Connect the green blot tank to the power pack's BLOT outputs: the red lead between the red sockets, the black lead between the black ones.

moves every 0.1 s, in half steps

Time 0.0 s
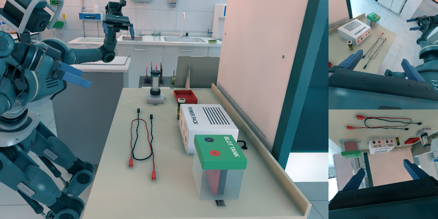C523 R445551425578548540455500589110e377590376 L453535540526552418407490464110e418570620

hold
hold
R502500502500498500500
R505502503502496500500
R505502507502494502500e511504502
R508504511503492504500e513504502
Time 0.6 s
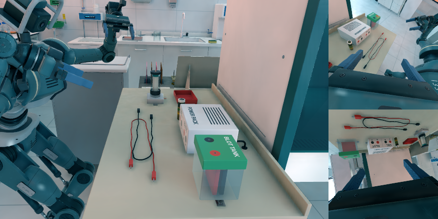C523 R446551426576548543452498588110e378591376 L453535540526552418407490464110e418570620

R512504512504490501500e513504504
R515506516506488501500e511508504
R516506519507486503500e519508505
R518506523507484503500e523506506
R519506527507482503500e523508506
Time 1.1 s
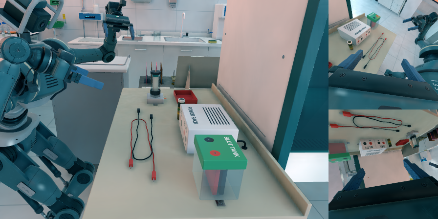C523 R450553431569547555441492580110e383592377 L453535540526552418407490464110e418570620

R522508529509480502500e526506507
R524508532509478502500e530508509
R525508538509476502500e532506510
R526508542508476501500e535504512
R526508544506476501500e536502510
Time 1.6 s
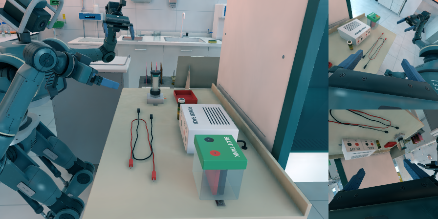C523 R457556441554544572425486565110e391594379 L453535540526552418407490464110e418570620

R527508548507476503500e541498511
R527510550509476502500
R526512554509476502500
R527512556505476503500e541492513
R527512556504476501500e541488513
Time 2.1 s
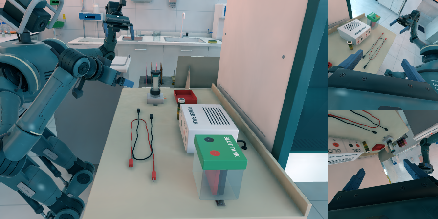C523 R465559456534541585413480545110e402592383 L453535540526552418407490464110e418570620

R525514556504478501500e539490515
R523518557502480502500e537484514
R523520557500480502500e537476512
R522522553498482502500e537478514
R522524551496484503500e535478514
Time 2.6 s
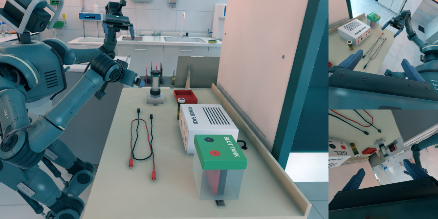C523 R471564471517541590406478527110e413588387 L453535540526552418407490464110e418570620

R521526547496486501500e531474513
R520526543496488501500e526472509
R519528539494490501500e526472511
R519528535494492499500e525474512
R518528529494494499500e520474509
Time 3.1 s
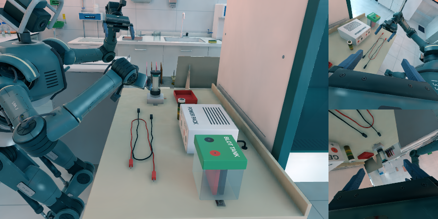C523 R476571482507546589404479519110e421580390 L453535540526552418407490464110e418570620

R517528523492494499500e518470507
R518528519492496499500e516472507
R517524515494498499500e514476508
R514524512494498499500e509480504
R514520508494498499500e512482508
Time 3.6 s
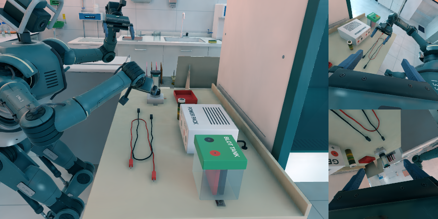C523 R481578487504552586403480517110e425574392 L453535540526552418407490464110e418570620

R511518504494498499500e509484506
R509514502494500499500e507484505
R507510503496500499500e505490503
R504508501498500498500e502494502
Re500494498
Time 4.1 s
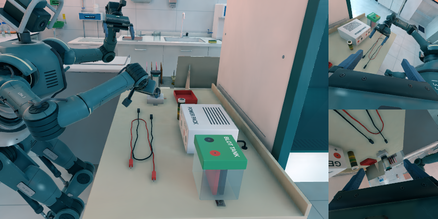C523 R483581488504555584403482517110e427571393 L453535540526552418407490464110e418570620

R502500500
hold
hold
hold
R500502502498500500500
R501504504498498498460
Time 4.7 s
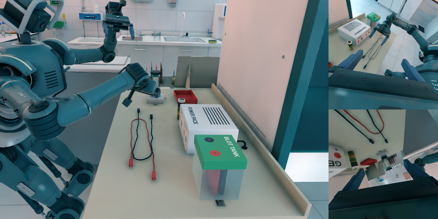C523 R483582488504555583403482517110e427570393 L453535540526552418407490464110e418570619

R504512509493496497460
R509524517487492496460
R513536526479486494460
R516548534472484491460
R517552538470482489460
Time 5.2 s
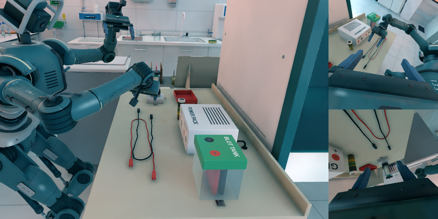C523 R486589493500567574401489510070e434569401 L453535540526552418407490464110e418570619

R519552539469482487466
R519552537469482487500
R517554536472484489500
R512554532480488493500
R509550527487492494500
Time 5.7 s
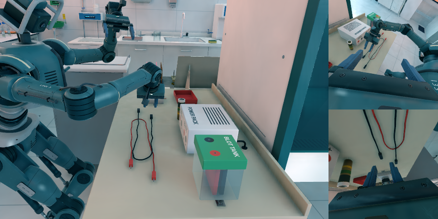C523 R490604503496584554400499495036e443567418 L453535540526552418407490464110e418570619

R504542520493496497500
R500532512498498498500
R499518506
R500506502
R500502502
